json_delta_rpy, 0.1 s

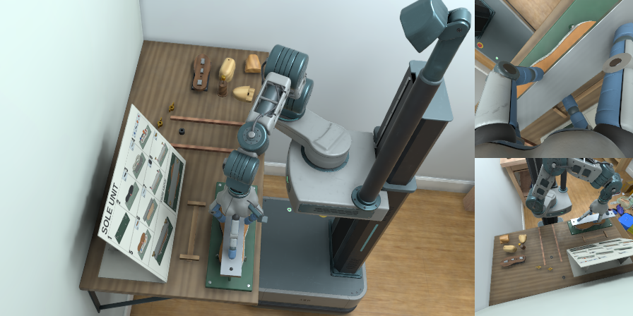R 335 292 97, 0 0 -100, 100 0 0, 49, tips 0 -35 157, 114 0 147, 0 34 158, -114 0 147. Base. Camera 364 986 1357, -1 -58 -81, -100 -7 7

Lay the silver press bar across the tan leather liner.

{"arm": {"position": {"x": 0.0, "y": 0.1, "z": -2.4}, "grip": 0.21}}
